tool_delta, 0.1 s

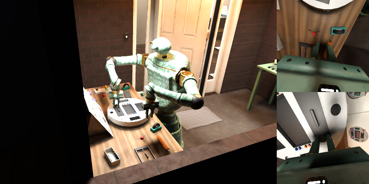R -156 933 1451, 0 100 0, -96 0 -26, 23. L 98 844 1181, 0 100 0, 93 0 37, 24. Base. Camera 1022, 1 49 87, 100 -3 0

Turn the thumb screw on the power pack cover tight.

R500501499500500553492 L500500500 B500500500
